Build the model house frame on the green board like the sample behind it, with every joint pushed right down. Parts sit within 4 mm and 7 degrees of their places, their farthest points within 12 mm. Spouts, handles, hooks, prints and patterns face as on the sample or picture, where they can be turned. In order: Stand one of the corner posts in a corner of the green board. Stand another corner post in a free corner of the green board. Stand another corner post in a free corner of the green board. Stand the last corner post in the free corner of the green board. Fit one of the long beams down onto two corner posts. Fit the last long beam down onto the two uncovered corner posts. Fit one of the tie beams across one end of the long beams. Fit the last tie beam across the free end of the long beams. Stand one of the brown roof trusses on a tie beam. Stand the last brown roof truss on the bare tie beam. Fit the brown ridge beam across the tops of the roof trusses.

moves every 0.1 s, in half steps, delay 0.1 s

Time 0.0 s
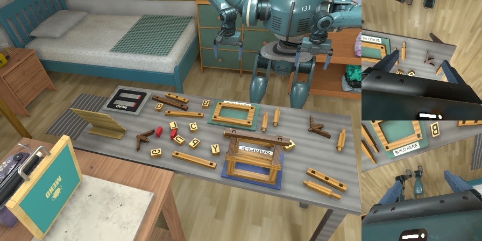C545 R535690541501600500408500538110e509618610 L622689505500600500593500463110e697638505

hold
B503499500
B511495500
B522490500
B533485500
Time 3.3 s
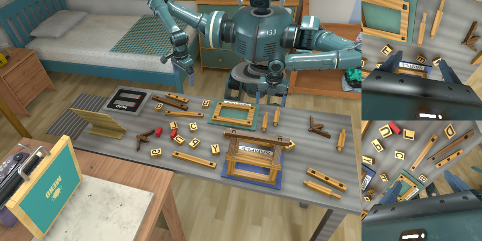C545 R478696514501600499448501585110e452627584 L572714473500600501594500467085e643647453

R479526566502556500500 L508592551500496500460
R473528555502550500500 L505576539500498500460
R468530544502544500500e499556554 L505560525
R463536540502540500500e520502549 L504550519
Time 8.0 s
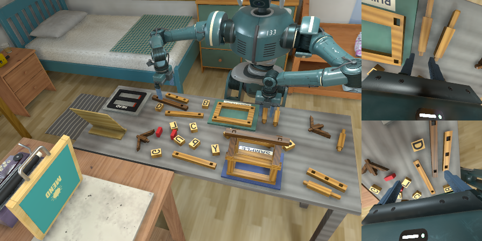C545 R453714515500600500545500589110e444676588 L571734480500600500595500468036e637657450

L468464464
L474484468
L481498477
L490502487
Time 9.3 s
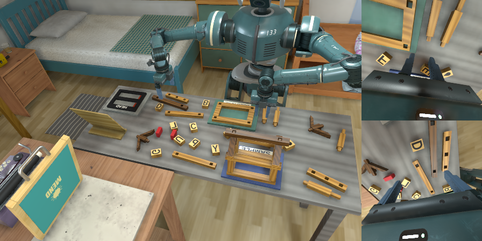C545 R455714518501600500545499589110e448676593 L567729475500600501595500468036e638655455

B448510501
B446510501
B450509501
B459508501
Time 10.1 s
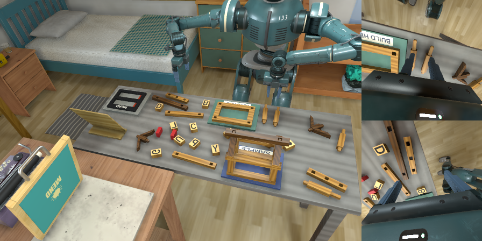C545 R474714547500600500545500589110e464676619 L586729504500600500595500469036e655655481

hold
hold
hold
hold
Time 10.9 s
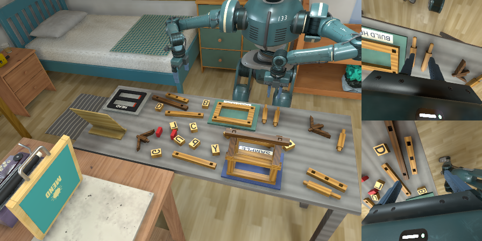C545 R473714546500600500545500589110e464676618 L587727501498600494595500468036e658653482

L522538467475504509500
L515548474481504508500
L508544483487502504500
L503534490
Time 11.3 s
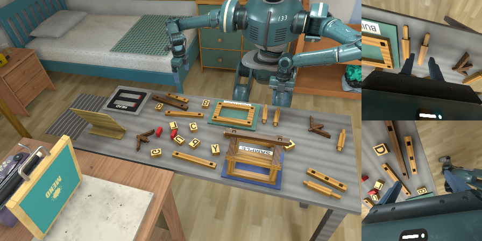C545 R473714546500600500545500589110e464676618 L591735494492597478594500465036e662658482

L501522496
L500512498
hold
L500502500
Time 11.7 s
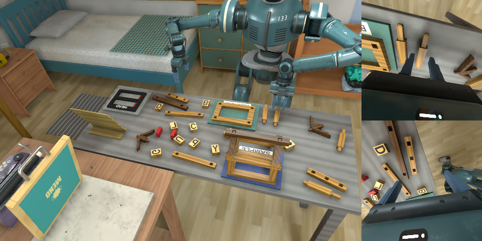C545 R473714546500600500545500589110e464676618 L591739493491597477594500465036e662660482

hold
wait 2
L498512498
L497524494500502500500
L497532492
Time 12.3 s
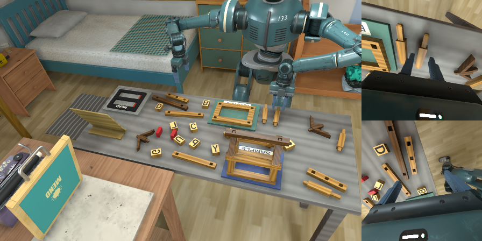C545 R473714546500600500545500589110e464676618 L591741493491597477594500465036e661661481

L497534492
L497534494
L497528494
L499518496
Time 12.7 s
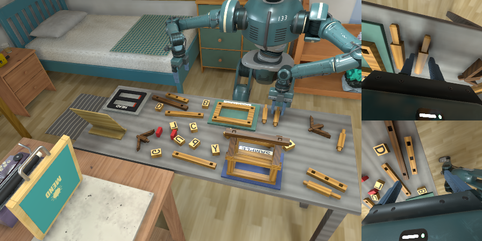C545 R473714546500600500545500589110e464676618 L590749491491597477593500464036e660666481

L499510496
hold
hold
hold
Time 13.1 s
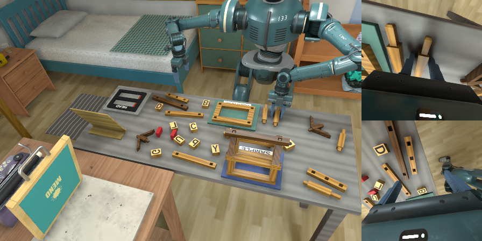C545 R473714546500600500545500589110e464676618 L590751491491597477593500464036e660666481

hold
hold
L500500500500500500464
hold
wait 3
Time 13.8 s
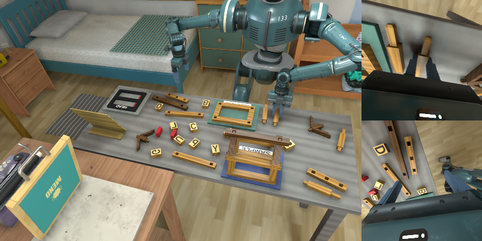C545 R473714546500600500545500589110e464676618 L590751490491597477593500464022e660666481

hold
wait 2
L500486500500498500500e502484498
L500468502502496500500
L495452505510488497500
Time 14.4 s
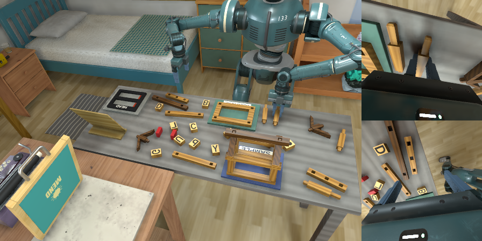C545 R473714546500600500545500589110e464676618 L590747491491597477594500466022e660664481

L491444509521480493500
L486450512529470492500
L484460516535464492500
L480468516537462495500
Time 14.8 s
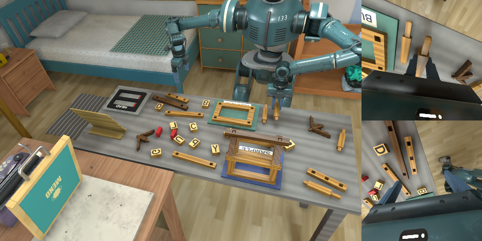C545 R473714546500600500545500589110e464676619 L587737493499600497599500486022e658659481

L478474517538460499500
L478476517538460501500
L478474517538460503500
L476472517539460507500
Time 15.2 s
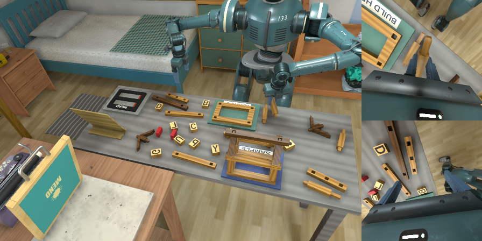C545 R473714546500600500545500589110e464676619 L582731497496597525599500516022e658662481

L474472515539460511500
L472472515537462513500
L472472515534462515500e528514506
L470472512534460516500
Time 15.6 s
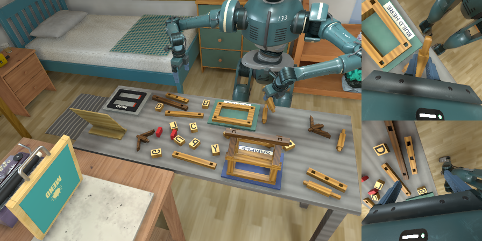C545 R473714546500600500545500589110e464677618 L576725500477585547589500545022e663666482

L470472510534460520500
L471474508531462524500
L471478508529462526500
L469480508527460528500
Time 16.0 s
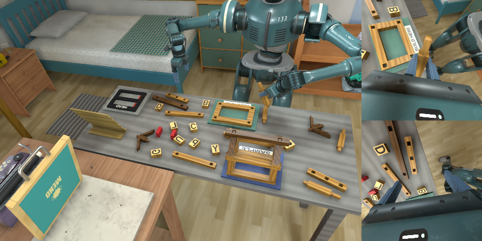C545 R473714546500600500545500589110e464677618 L570719502448567554572500569022e671672485

L467482506526460530500
L469488504524462531500
L471496502520462531500
L476504501517466528500
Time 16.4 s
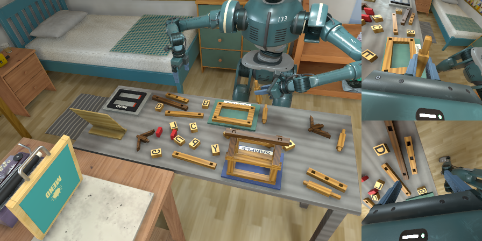C545 R473714546500600500545500589110e464677618 L563717503421543544549499587022e679681490

L480510499513472526500
L484518498510478519500
L490522499504486513500
L496518501501492508500
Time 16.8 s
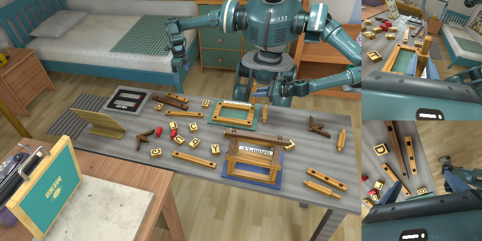C545 R473714546500600500545500589110e464677618 L559720503409527532533499594022e682691494

L498512500
L500506500
hold
hold
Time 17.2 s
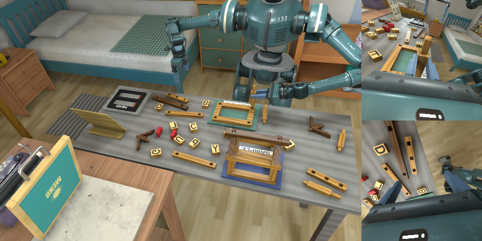C545 R473714546500600500545500589110e464677618 L559722503409526531532499595022e682693495

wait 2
L500506500
L498512498
L498514500
L500514500
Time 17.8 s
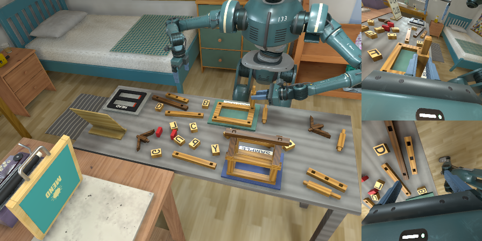C545 R473714546500600500545500589110e464677618 L559724503409526531532499595022e682694496

L500514500
L500512500
L500508500
hold
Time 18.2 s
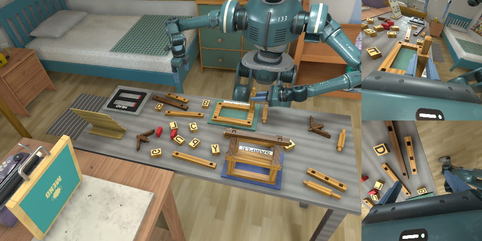C545 R473714546500600500545500589110e464677618 L559726503409526531532500595022e682696496

hold
L500518500
L500526500
L500526500
hold
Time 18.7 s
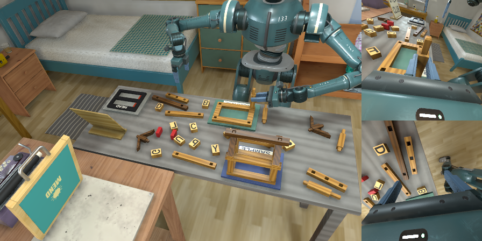C545 R474714546500600500545500589110e464677618 L559727503408525531532500595022e682697497

hold
hold
L500528500501500494500
L500536500501500492500
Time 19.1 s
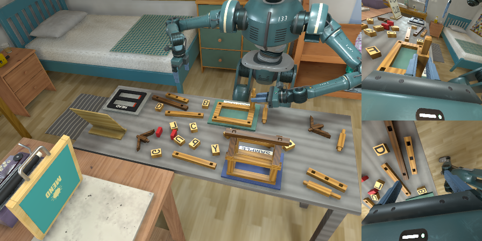C545 R474714546500600500545500589110e464677618 L559728503408525532532499595022e682698497

L502542500499500492500
L502542500499498490500
L502540500
hold
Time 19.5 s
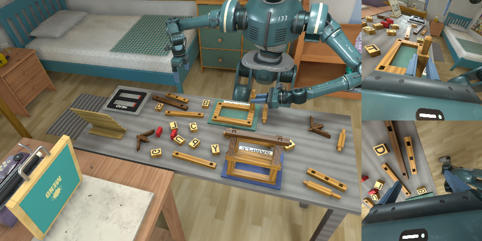C545 R474714546500600500545500589110e464677618 L559729503409526531532500595022e681698497

hold
L502522500501500494500e496492498
L500506498502500498515e498492498
L500504498
L498496500
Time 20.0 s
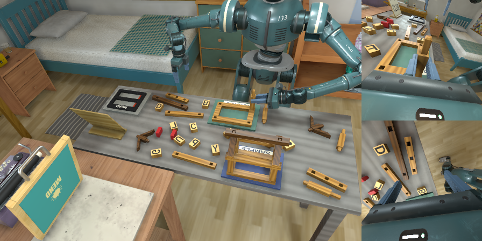C545 R473714546500600500545500589110e464676618 L559730503409525531532499595032e681698497

hold
hold
hold
hold
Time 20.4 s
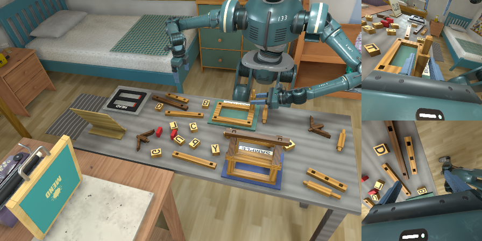C545 R473714546500600500545500589110e464676618 L559729503409526532532499595037e681697497

L511490495
L525480491498498500500
L542470485498494500500
L557466479498490498500
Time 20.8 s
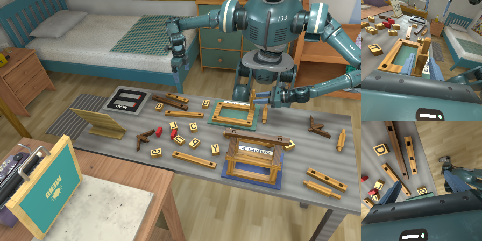C545 R473714546500600500545500589110e464676618 L564725501408526529530499595037e687693499

L574468473499480496500
L587474467499472494489
L593482466499466492500
L593490464499460490500
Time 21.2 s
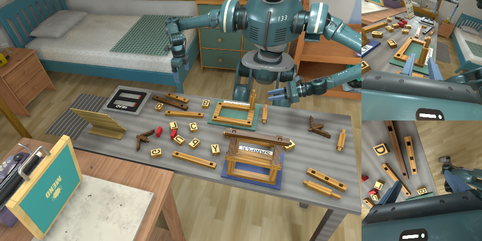C545 R473714546500600500545500589110e464676618 L583719494406531510511500599026e703681509

L595496464499458490500
L597500464501458490500
L598502462502460488500
L598502462502460488500
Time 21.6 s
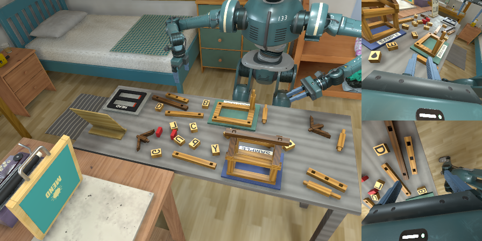C545 R473714546500600500545500589110e464676618 L604719486410539481479500598026e715666525

L598504462503458490500
L599506464503458490500
L601510465505458491500
L601514465507458491500
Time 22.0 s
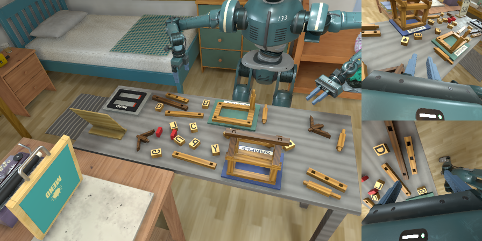C545 R473714546500600500545500589110e464676618 L626720478424546455449500586026e721657541

L601520467507460491500
L599528466505460491500
L595540468505460493500
L591548469507464493500
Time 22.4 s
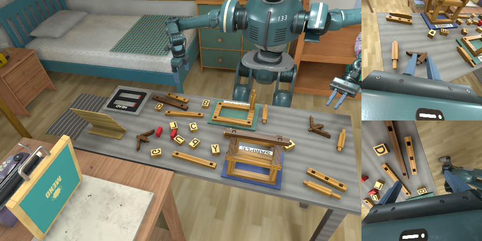C545 R473714546500600500545500589110e464676618 L648726471444553437425500567026e722657552

L576550473507470495500
L557548477504476497500
L535540480502482496500
L518532484502490496500
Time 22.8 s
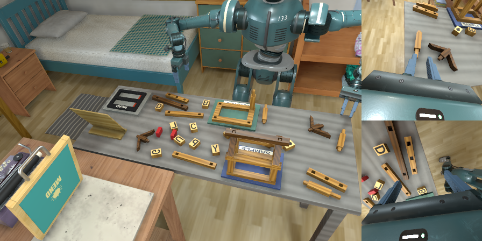C545 R473714546500600500545500589110e464676618 L661736466458557430414500552026e722663553

L507522489502496498500
L503512494
L500506498
hold
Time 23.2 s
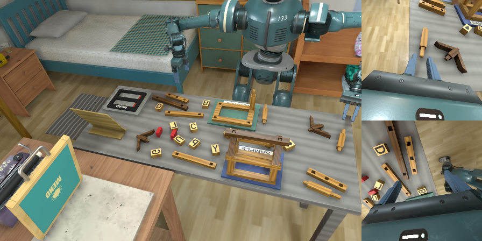C545 R473714546500600500545500589110e464676618 L662740464460558429413501550026e722665551

hold
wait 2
L491510489
L485520476
L480528467
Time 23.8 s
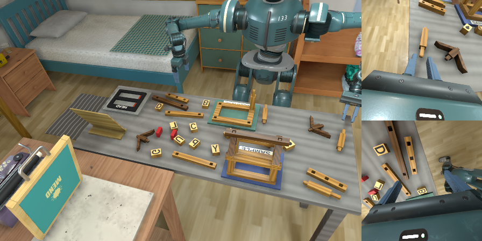C545 R473714546500600500545500589110e464676619 L661741463459558429414501550026e722667548

L476532465
L478528467
L485522472
L490514481
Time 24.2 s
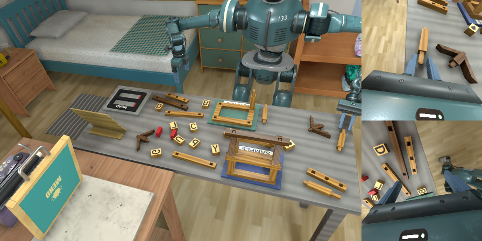C545 R473714546500600500545500589110e464676618 L656747455459558429413501550026e719671537

L493508489500500502500
L497506496
hold
hold
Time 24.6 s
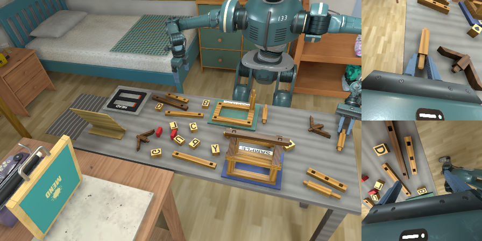C545 R473714546500600500545500589110e464676618 L655749453459558429414500550026e718670533

hold
hold
L500500500500500500474
hold
hold
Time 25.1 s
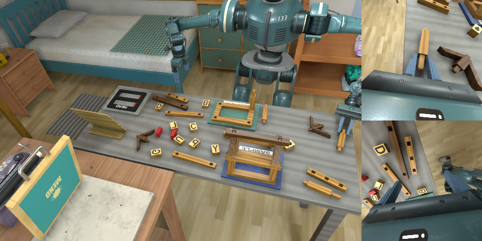C545 R473714546500600500545500589110e464676618 L655749453459558429413500550016e718670533

hold
hold
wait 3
L496486499500498500500
Re500502500 L490468499502496498500e502482502
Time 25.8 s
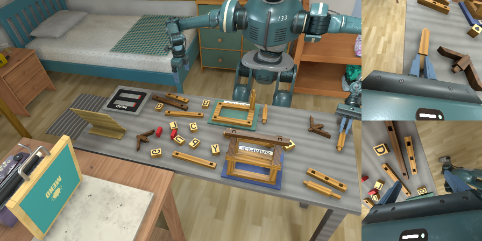C545 R473714546500600500545500589110e464676618 L655749453459558429413500550011e719670533

L474456499506492497500e500478488
L456452496511486495500
L436454496517478492500
L417462499523472491500e462504417
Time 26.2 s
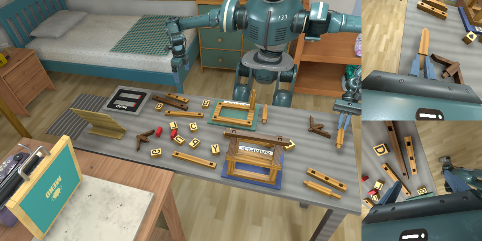C545 R473714546500600500545500589110e464676618 L648739452467563430409500542011e717666528

L409470502527468491500e443508394
Re500496500 L409474504529468492500e424504383
L408474512529468494500e408492385
L409476521529466496500e395486394
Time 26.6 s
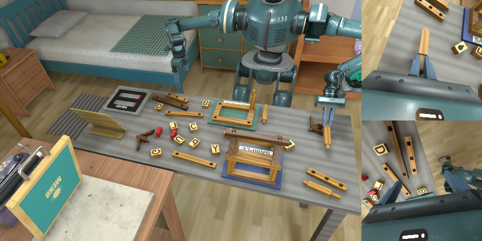C545 R473714546500600500545500589110e464676618 L628732453487578439402500520011e701666504

L410474525529464496500e389486407
L410472529531464498500
L409470535532466502500
L408470539532466504500
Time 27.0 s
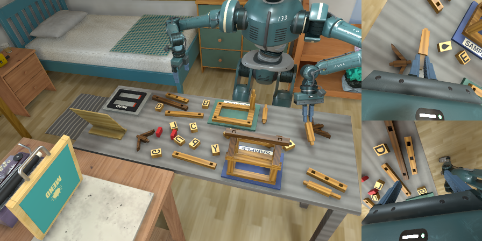C545 R473714546500600500545500589110e464676618 L608726459503590457400500494011e677663487

L408472543529466506500
L408470545529466508500
L410470545531466510500e412490483
L409470547529466512500
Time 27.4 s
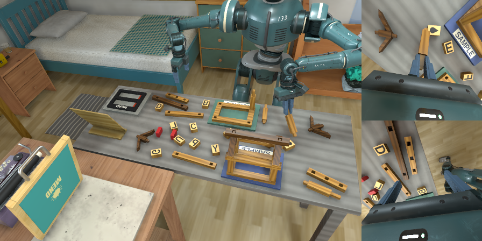C545 R473714546500600500545500589110e464677618 L587720468507598481405500468011e656662481

L407470549526466513500
L407472551526466515500
L407474553526466517500
L406476554526466519500
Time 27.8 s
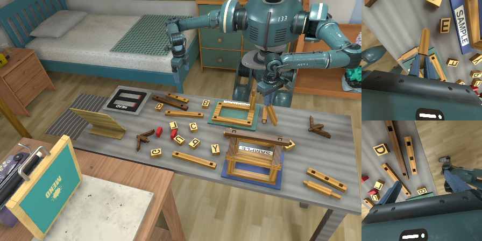C545 R473714546500600500545500589110e464677618 L567713479499600502417500444011e641663480

L408478557525464521500e453508504
L409480561523464523500e461508505
L411486565519466525500e465514506
L413492567519466527500e469524506
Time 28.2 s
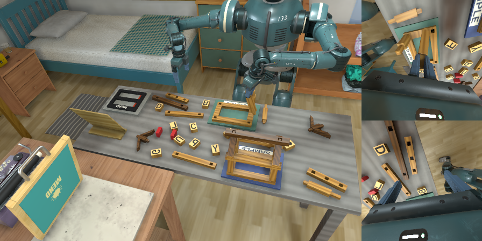C545 R473714546500600500545500589110e464676618 L547709492480596517435500424011e631665481

L418498572517466526500e471522506
L424504577515466526500
L433510570513470524500
L444514557509476521500
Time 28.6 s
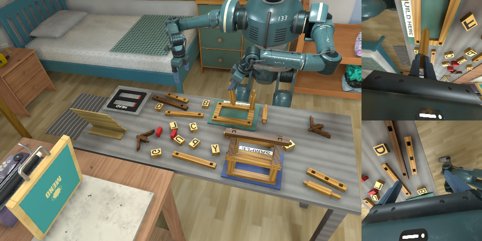C545 R473714546500600500545500589110e464677618 L529709508458588521456500410011e625670483

L461520539506484515500
L475522525505490509500
L488518513501494504500
L495512505
